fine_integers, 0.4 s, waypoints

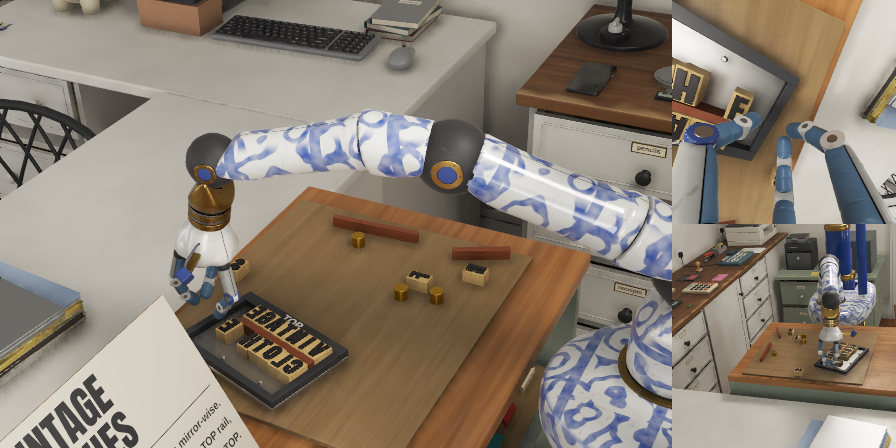R 722 175 66, 21 0 -98, 94 -26 20, 24, tips 0 -38 147, 10 6 146, -10 6 147. Base. Camera -111 1139 988, 44 -72 -54, -87 -50 -5
72206,17545,6633,23767,18287,2480,2441,0,-3778,14653,968,594,14625,-981,594,14697,0,0,0

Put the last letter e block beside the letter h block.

71506,17749,5349,23658,18184,2603,2405,0,-3708,14719,973,606,14622,-976,582,14684,-13,-8,0
